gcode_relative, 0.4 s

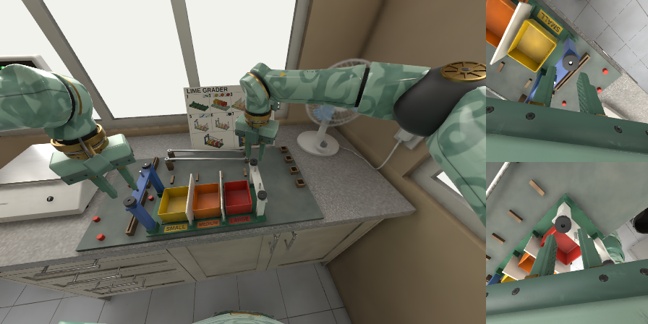R 514 -17 192, 0 0 -100, -36 -93 0, 31. L 344 293 227, 0 0 -100, -59 80 1, 31. Base. Camera 127 3 533, 72 3 -70, 4 -100 0

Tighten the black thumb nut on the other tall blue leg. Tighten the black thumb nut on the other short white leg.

T1 G91 G1 X8.4 Y1.2 Z-11.2 A0.1 B0.0 C16.4 S31.2
T2 G91 G1 X-8.3 Y-1.6 Z-9.2 A0.1 B-0.2 C17.7 S31.2
